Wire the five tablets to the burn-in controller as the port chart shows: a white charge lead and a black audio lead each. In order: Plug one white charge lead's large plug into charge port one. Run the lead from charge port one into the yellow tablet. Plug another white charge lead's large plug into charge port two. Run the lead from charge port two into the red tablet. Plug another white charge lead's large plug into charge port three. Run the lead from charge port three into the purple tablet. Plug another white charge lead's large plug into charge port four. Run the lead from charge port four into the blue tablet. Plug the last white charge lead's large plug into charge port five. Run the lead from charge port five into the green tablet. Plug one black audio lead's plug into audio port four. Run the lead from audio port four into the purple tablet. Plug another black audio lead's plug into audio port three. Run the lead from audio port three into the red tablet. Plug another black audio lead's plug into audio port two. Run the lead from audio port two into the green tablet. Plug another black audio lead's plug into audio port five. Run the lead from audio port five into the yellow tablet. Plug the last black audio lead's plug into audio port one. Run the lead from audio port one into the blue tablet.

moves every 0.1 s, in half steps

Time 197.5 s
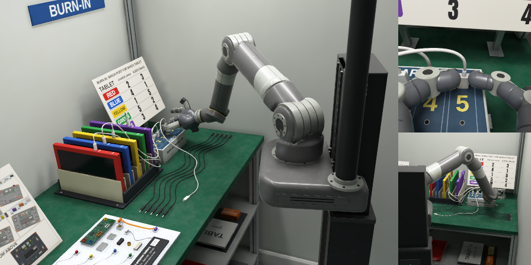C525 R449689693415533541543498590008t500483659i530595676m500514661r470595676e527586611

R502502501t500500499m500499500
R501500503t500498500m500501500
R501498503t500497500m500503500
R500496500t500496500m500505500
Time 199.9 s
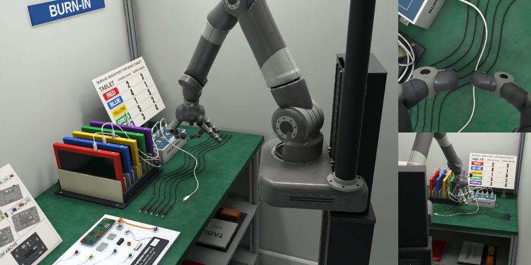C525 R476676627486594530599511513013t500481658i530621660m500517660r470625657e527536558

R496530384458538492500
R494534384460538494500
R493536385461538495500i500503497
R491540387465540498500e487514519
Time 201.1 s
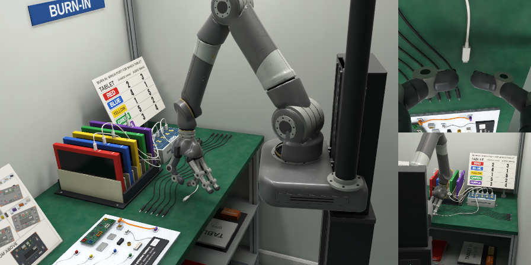C525 R473698574490597478583496445013t500481658i530615665m500517660r470625657e519544567

hold
R502504501i500509492m500499499
R506522502500502500500t500502499i500507494m500496498r500499501
R509542503t500500499i500507494m500499500r500500499
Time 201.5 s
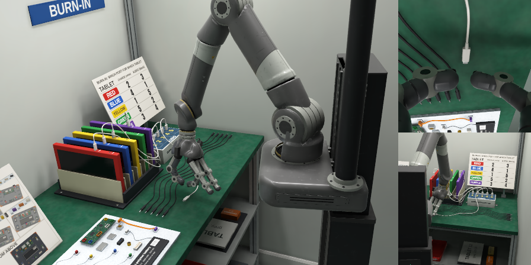C525 R474700574490597477583495445012t500481658i530619662m500516660r470625657e519545569

R511550506500502500500t500502499i500504496m500497499r500499501
R511546506t500501500i500504496m500501501r500501499
R507534505501502503500i500502498r500504497
R502522501r500502498
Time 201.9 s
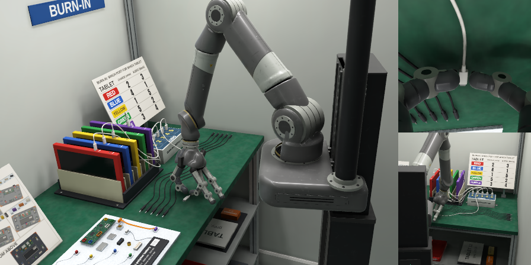C525 R476710575490597478582496444010t500482658i530624657m500515660r470624658e515551576

R500512500
R500508500e499506510
Re502504507
hold
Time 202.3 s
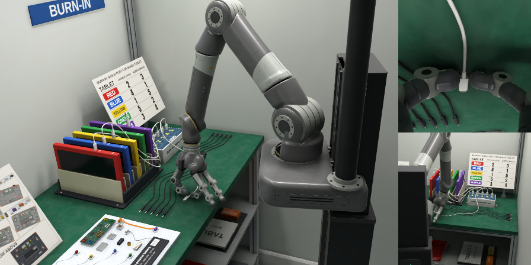C525 R476712576489597478582496443010t500482658i530625657m500516660r470624657e515553578

hold
hold
Rt500504500m500496500
Rt500505500m500495500
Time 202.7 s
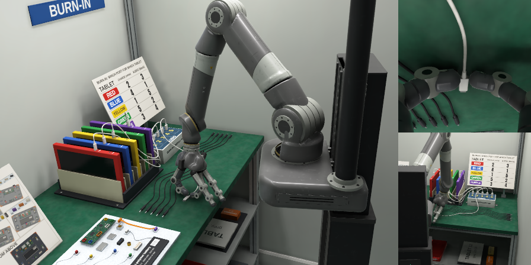C525 R476712576489597478582496443008t500484658i530625657m500515660r470624657e515553578

Rm500495500
R500500500499500497500t500504500m500495500
R500500500498500495500t500500499i500499501m500497498
R499498502496500494500t500503497i500494505m500493495r500495504
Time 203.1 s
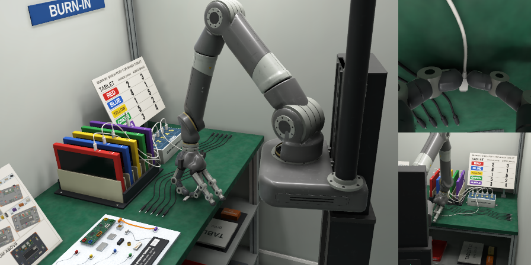C525 R476712576491597477582494443004t500485659i530625657m500513661r470624657e514553577

R500488500496500494500t500505496i500493506m500489493r500493506
R500476500t500506496i500493506r500493506
R498470499t500507496i500492506r500492506
R500470500i500492506r500492506
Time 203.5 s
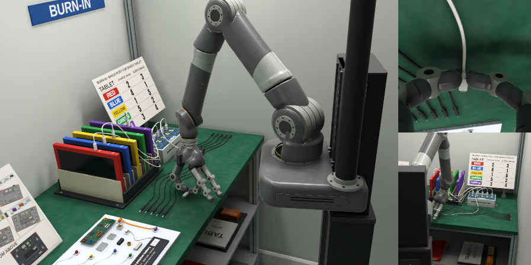C525 R476707576493597475582491443004t500484658i530616664m500512660r470615665e515550574

R500480500i500492506r500492506
Ri500492505r500492505
Ri500492505r500492505
Ri500492505r500493504
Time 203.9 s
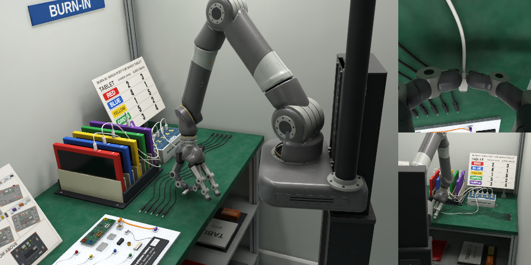C525 R476705576493597475582491444004t500484658i530607670m500512660r470607670e516548572

R500496500499498497500t500509495i500493504m500487493r500493504
R499478504501490496500t500512492m500482489
R497456509506478496500t500513492m500481489r500495502
R493438519509466493500i500497501m500480488r500496502e511470457
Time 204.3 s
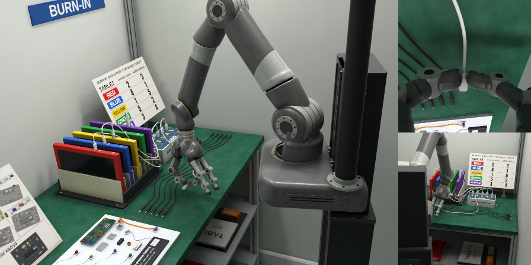C525 R475700576497597476586490451004t500485658i530600674m500512660r470600674e516546567

R489428532513454492500i500497501r500496501
R483422543517446493500i500497501r500496502
R480420546521442495500i500496501
R478422550525442500500
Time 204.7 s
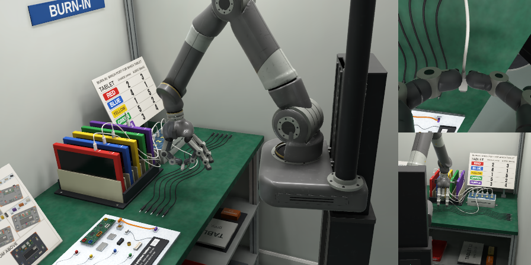C525 R472681587508599493599491492004t500485659i530595676m500512660r470595676e520539557

R478424552528444505500
R476424551528446510500
R472424550531446515500
R470426549533450520500
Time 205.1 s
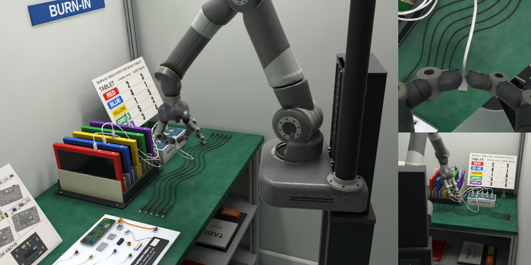C525 R466664599496598517595498532004t500485659i530594676m500512660r470595677e530532548

R469426546534454525500
R466426543534456529500
R461428539534458531500
R456430535534460535500
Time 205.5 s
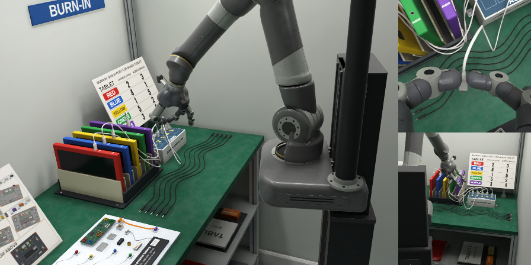C525 R457648608467587535578505562004t500485659i530594676m500512660r470595677e542527540

R451434532535464540500
R446440528536468542500
R440448521534470542500
R433462515532472541500
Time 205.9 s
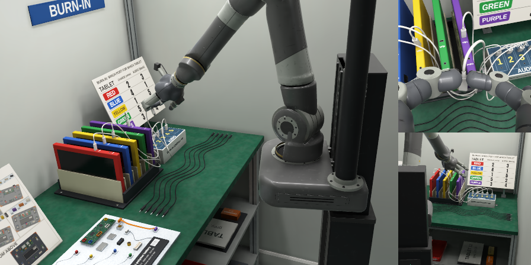C525 R443635614434562543558506581004t500485659i530594676m500512660r470595677e547526539

R428476511533476539500
R425498510530480536500
R423526509525484532500
R423546509522488529500
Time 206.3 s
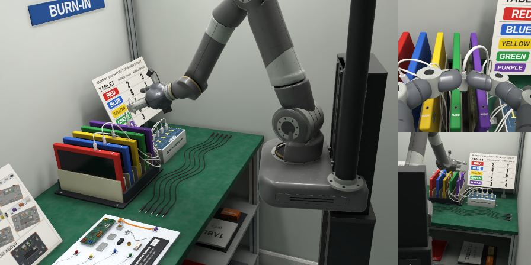C525 R426636616416535542545500589004t500485659i530594676m500512660r470595677e533531549

R430560512517492523500
R442568514513494517500t500514491
R458562511509496512500
R473548510504498506500
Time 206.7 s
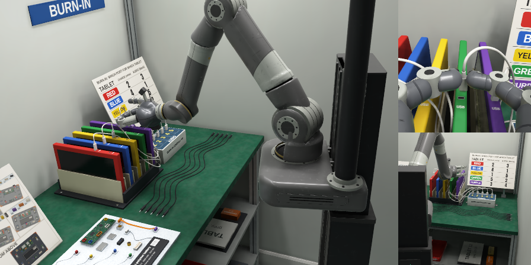C525 R414648618411522540541497591004t500485659i530594676m500512660r470595677e515544563

R487528506
hold
hold
hold
R501508498499500502500
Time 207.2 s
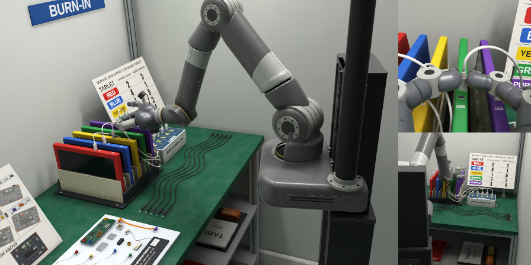C525 R414650619411521540541497591004t500485659i530594676m500512660r470595677e512547566

R501516496497500501500
R501514498
R500506500
R500504500
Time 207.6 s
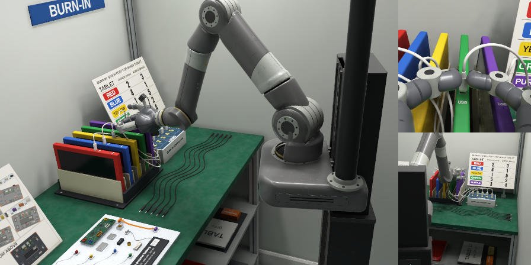C525 R414653619411521540541498591004t500485659i530594676m500512660r470595677e510549567

R498506499
R498508499
R500508500
R500508500
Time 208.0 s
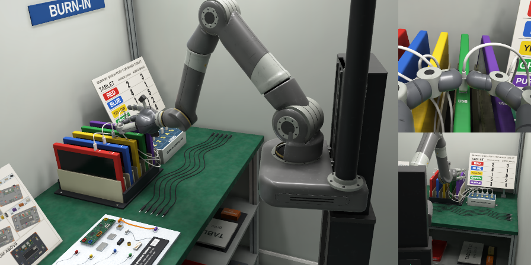C525 R413654619411521540541498591004t500485659i530594676m500512660r470595677e510550568

hold
R500506500
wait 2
R500510500
R502514501
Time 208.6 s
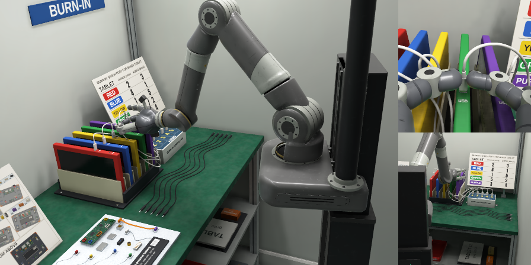C525 R414654619411521540541498591004t500485659i530594676m500512660r470595677e509550568

R502516501
R500516500
R500516500
R500516500
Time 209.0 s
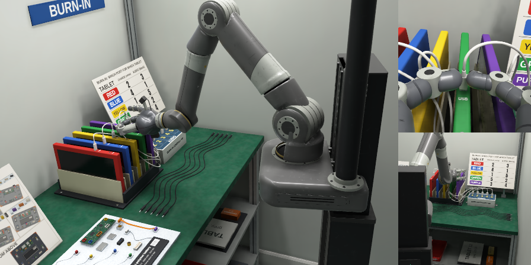C525 R414655618411520540541498591004t500485659i530594676m500512661r470595677e509551568

R499516502
hold
hold
R500508500
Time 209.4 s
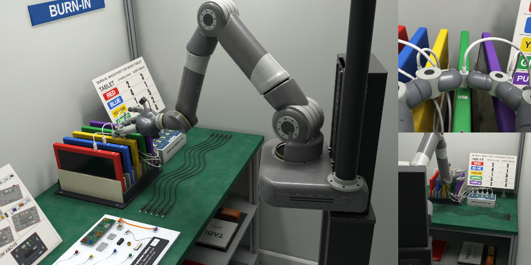C525 R414656619411521540541498591004t500485659i530594676m500512661r470595677e509551569

hold
hold
R500500500500500500500
hold
hold
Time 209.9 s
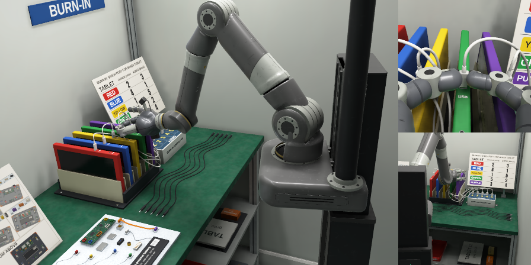C525 R414656619411521540540497591004t500485659i530594676m500512661r470595677e509551568

hold
hold
R500502500t500512492i500503499m500481488r500503498
Rt500506495i500512494m500490493r500508496
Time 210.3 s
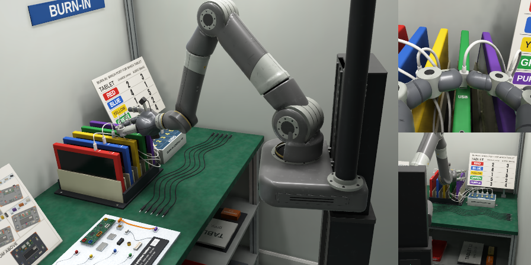C525 R414656619411521540540497591004t500485659i530596675m500512661r470596676e509551569

R500504500t500499498i500522488m500501498r500516491
Rt500497499i500521487m500504499r500524485
Rt500496499i500516489m500505500r500522484
Ri500512491r500517487
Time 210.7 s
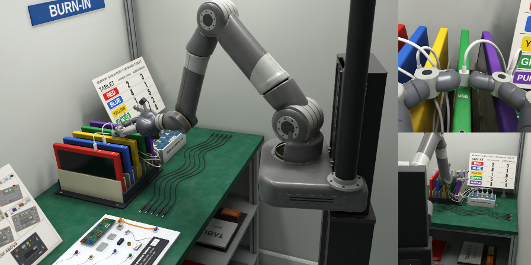C525 R414656619411521540541497591010t500482657i530618662m500516660r470620661e508551569

Rr500511490
Rr500506495
Rt500500501
R500498500r500502498
R499496502496500492500r500503497e503486480
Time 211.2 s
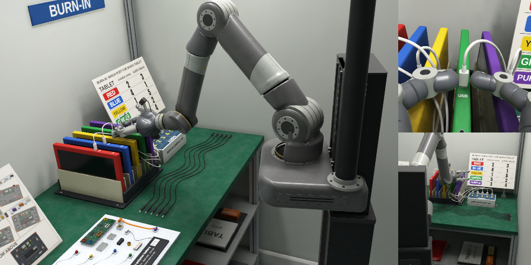C525 R414656619411521540541497591013t500481658i530625657m500517660r470627655e509551569

R497494501489502477500r500498501
R496492501487502466500r500498502
R497492501483502462500
R497492503484502461500r500499501
